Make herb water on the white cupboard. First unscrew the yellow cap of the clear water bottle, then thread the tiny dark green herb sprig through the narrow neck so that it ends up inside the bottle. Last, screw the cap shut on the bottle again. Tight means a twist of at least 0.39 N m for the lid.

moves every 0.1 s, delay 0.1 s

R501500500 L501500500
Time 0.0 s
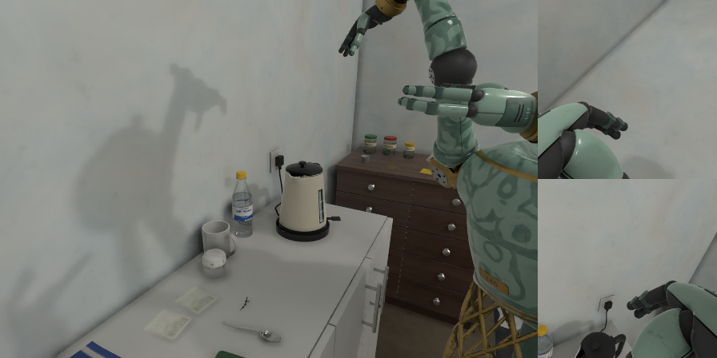C520 R545499457450587504502496600081t513490603i518589604m503590605e580508404 L552513364438489577578498563081t513510603i518411604m503411605e610518294

Rt500499500i500502500
Rt500493497i500508496m500505498
Rt498486492i500515491m500512493
Rt500483489i500519487m500517489
Rt499486489i500518487m500516488
Ri500509491
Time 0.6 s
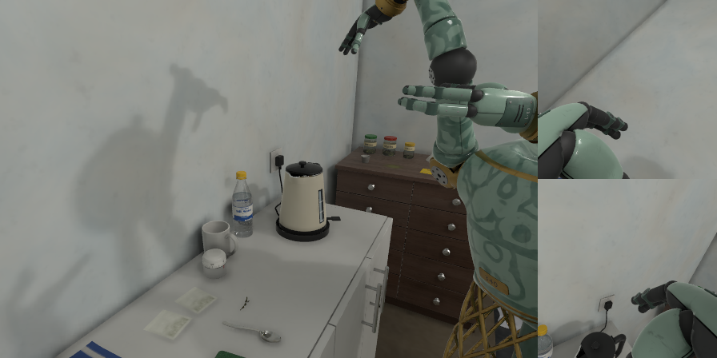C520 R545499457450587504502496600081t512477597i518601598m503600599e580508404 L552513364438489577578498563081t513510603i518411604m503411605e610518294

Rt499496496
Rt501498498
hold
Lm500501500
Li498500500m500516499
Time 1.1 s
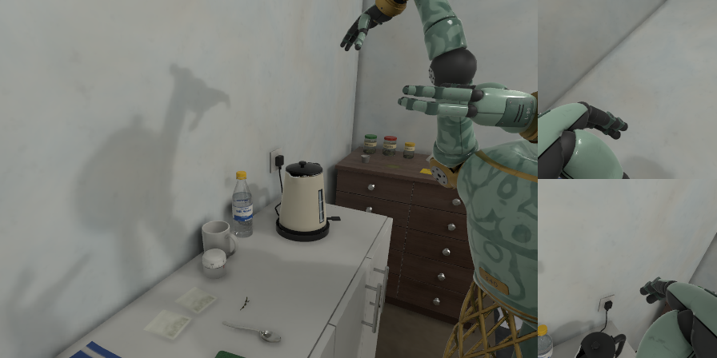C520 R545499457450587504502496600081t512469589i518610589m503610591e580508404 L552513364438489577578498563081t513510603i518411604m503411605e610518294

Li496500500m500537488
Li496500500m501547468
Li497500500m502535463
hold
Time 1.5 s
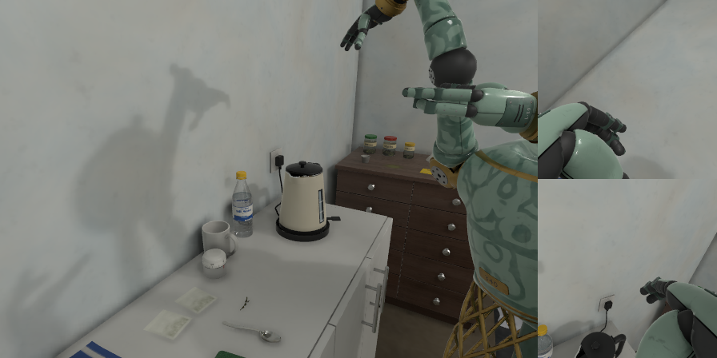C520 R545499457450587504502496600081t512469589i518610589m503611591e580508404 L552513364438489577578498563069t513510603i514411604m504448593e610518294

Lm501504488
Lm500502494
Lm500500496
R501501501 Lm500500497
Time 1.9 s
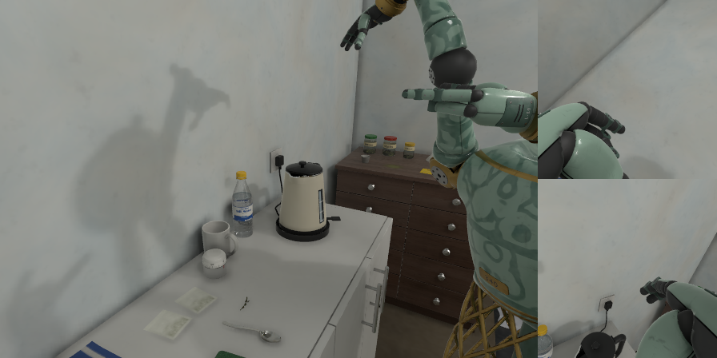C520 R545499457450587504502496600081t512469589i518610589m503611591e580508404 L552513364438489577578498563061t513511603i513411604m505463565e610518294

R496503501498499502500
R487506500494497504500
R477510499490495506500
R468514497485494508500
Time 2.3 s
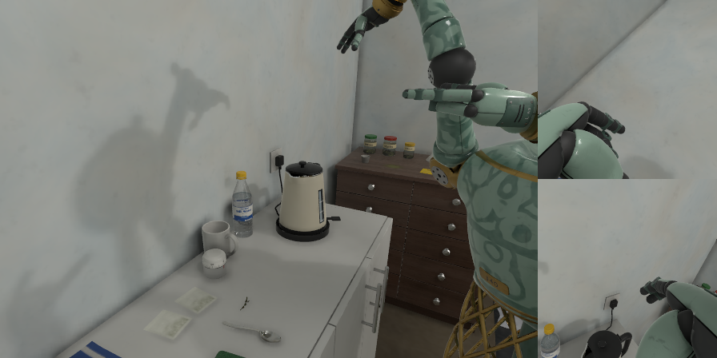C520 R542500457448585499500501600081t512469589i518610589m503611591e579508405 L552513364438489577578498563061t513511603i513411604m505463563e610518294

R461517495480493511500
R457519491474492513500
R454520486468492514500 L502500501
R452518481462493515500
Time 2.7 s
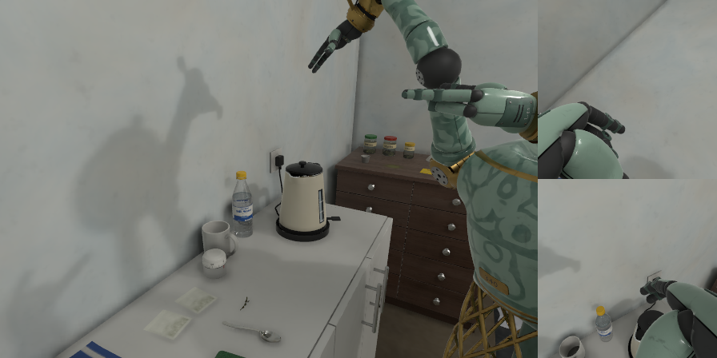C520 R524507453437572469487530595081t512469589i518610589m503611591e576508410 L552513364438489577578498563061t513511603i513411604m505463563e610518294

R452515477455495515500
R455510475447495513500
R460503475440496511500
R466495480434497509500
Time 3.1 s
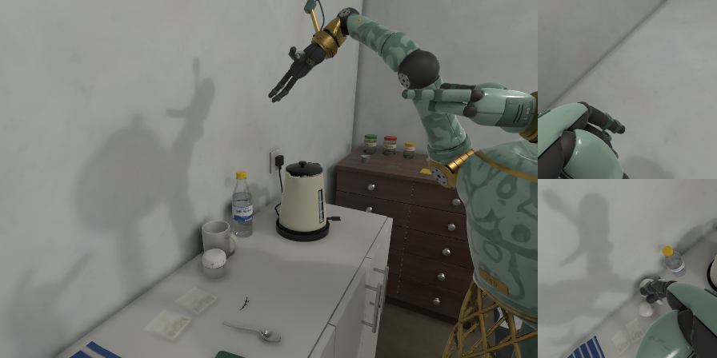C520 R502512442432521430468578553081t512469589i518610589m503611591e571509420 L552513365438489577578498563061t513511603i513411604m505463562e610518294

R472487488429496506500
R478481499424494503500e487513527
R483479513420491500500e486515525
R488482527418487500500e488516525
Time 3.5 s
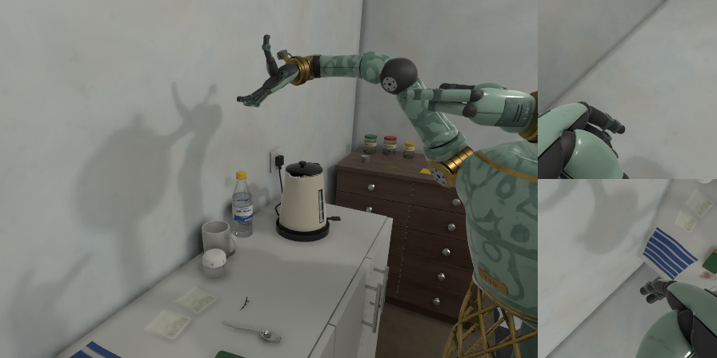C520 R489505438438441448461580455081t512469589i518610589m503611591e566513431 L552513365438489577578498563061t513511603i513411604m505463563e610518294

R492489537418484500500e489517524
R495499542420480502500e490519521
R496509542425477505500e489520517
R497520539430477508500e488520513
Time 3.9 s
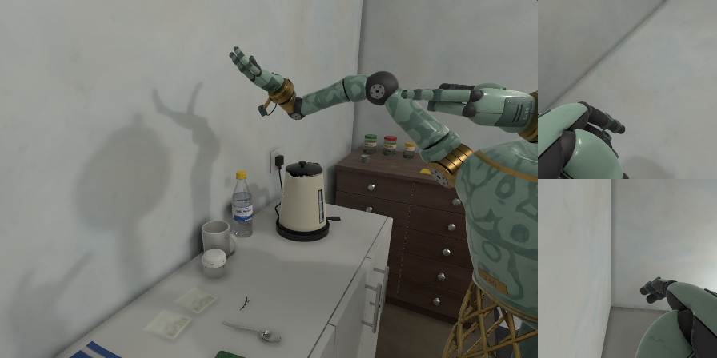C520 R483500456440426528483477404081t512469589i518610589m503611591e562520441 L552513365438489577578498563061t513511603i513411604m505463563e610518294

R498529535434479511500e489519510
R498537532437482514500e489519508
R500542528441485516500e490519507
R502546524445488517500e493517506
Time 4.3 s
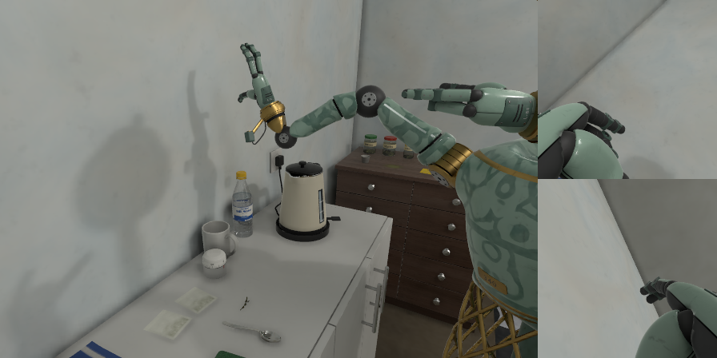C520 R481514474431468565517406472081t512469589i518610589m503611591e558527447 L552513365438489577578498563061t513511603i513411604m505463562e610518294

R504549520448492517500e494516506
R506549515451495516500e495514506
R507546509455498516500
R508543504460501514500
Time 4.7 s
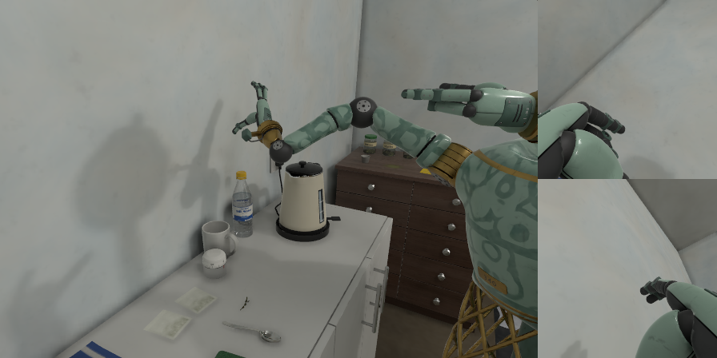C520 R481537483425505566540424551081t512469589i518610589m503611591e556534450 L552513365438489577578498563061t513511603i513411604m505463562e610518294

R508539501465503512500
R507533498470504511500
R507527496475504509500
R506521495480504507500
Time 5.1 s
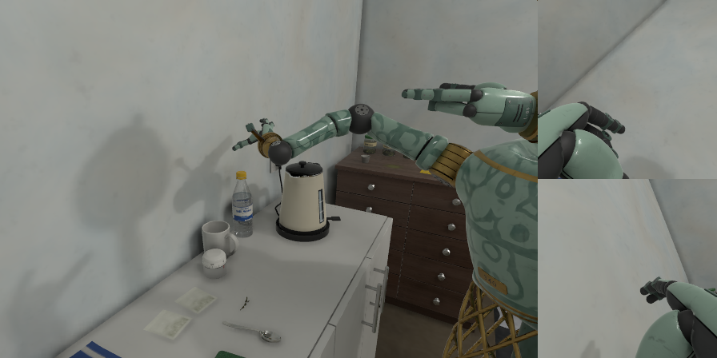C520 R484556484424525560553471580081t512469589i518610589m503611591e555538453 L552513365438489577578498563061t513511603i513411604m505463562e610518294

R505515496486503505500
R505509497491502503500
R503504498
R502500499499500500500
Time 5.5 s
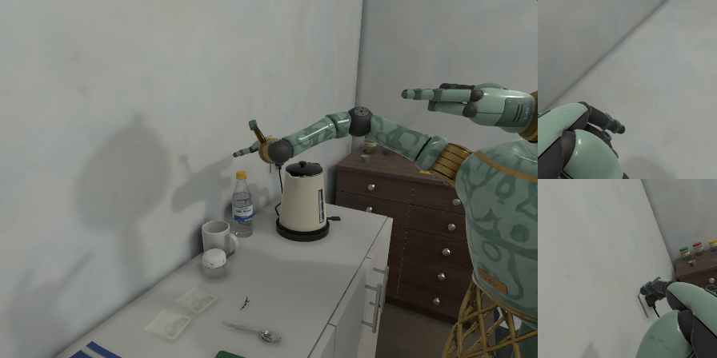C520 R485563483424533557558495581081t512469589i518610589m503611591e555539454 L552513365438489577578498563061t513511603i513411604m505463562e610518294

R502499499
hold
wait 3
R503498499
R504498498
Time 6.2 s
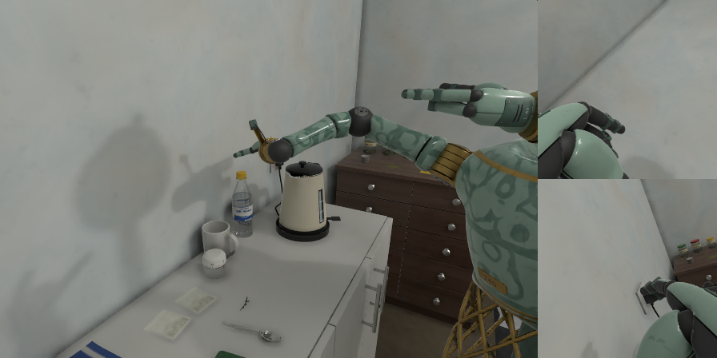C520 R485564483424533556558496581081t512469589i518610589m503611591e555539454 L552513365438489577578498563061t513511603i513411604m505463563e610518294

hold
hold
hold
R502502500 L502502499
R502507500e498510499 L502507499e498508500
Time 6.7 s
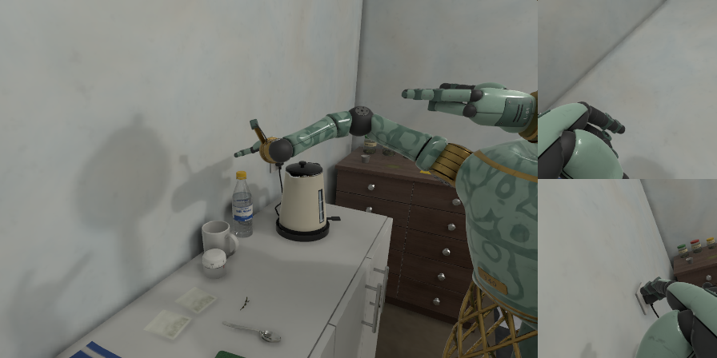C520 R486563482424533556558496581081t512469589i518610589m503611591e556539454 L552513365438489577578498563061t513511603i513411604m505463562e610518294

R502513499e498517499 L501514499e498516500
R502519499e498521498 L501519499e498520500
R502523499e498522498 L502524499e497521500
R502524499e497523498 L502525499e496521500
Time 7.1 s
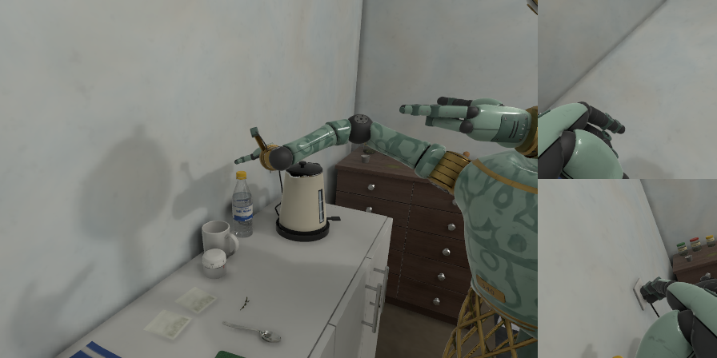C520 R486569482424533556558496581081t512469589i518610589m503611591e555545454 L552519365438489577578498563061t513511603i513411604m505463562e610524294

R502521499e498522498 L502522499e497520500
R502518499e498520498 L502518500e498519500
R502517499e498520498 L502518499e498519500
R502517500e498519498 L502518499e498519500
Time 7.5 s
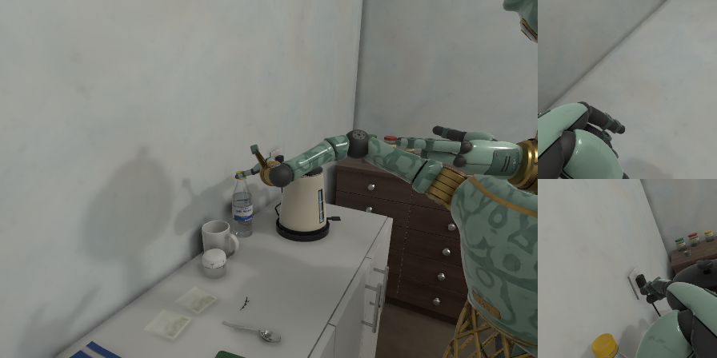C520 R486580482424533556558496581081t512469589i518610589m503611591e555554454 L552529365438489577578498563061t513511603i513411604m505463562e610532294

R502518500e498519498 L502518499e498519500
R502517499e498519498 L502517499e499519501
R502516499e499519498 L501517499e499519500
R502518499e498520498 L501519499e498520500
